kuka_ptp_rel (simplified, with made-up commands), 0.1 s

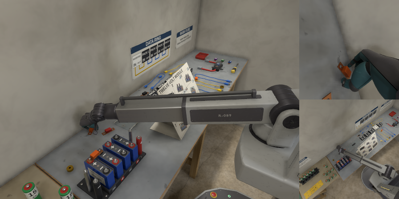R joints -21 79 271 -30 -43 5, 870 236 18, 17 -41 -90, 93 38 0, 20, tips 15 20 122, 15 74 123, 6 36 87, -9 31 78, -18 32 70. Torso joints 698. Base. Camera 138 752 762, 46 -70 -55, -84 -55 0

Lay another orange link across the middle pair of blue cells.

GRIP(20.2)
